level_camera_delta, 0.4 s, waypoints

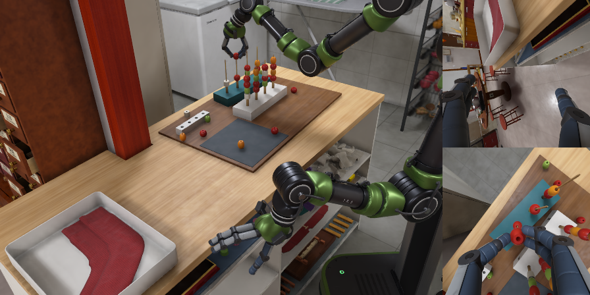R 21 651 1675, 0 98 22, 100 -1 4, 17, tips 0 -16 144, 12 17 145, -12 19 146. L -11 759 657, -78 60 -20, 58 80 15, 126, tips 0 75 145, 12 -74 147, -12 -74 147. Base. Camera 861, -3 56 83, 100 6 0

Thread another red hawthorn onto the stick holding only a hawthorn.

R500559500499500499485t500507498i500494499m500493498 L499500501500500500500 B500500500
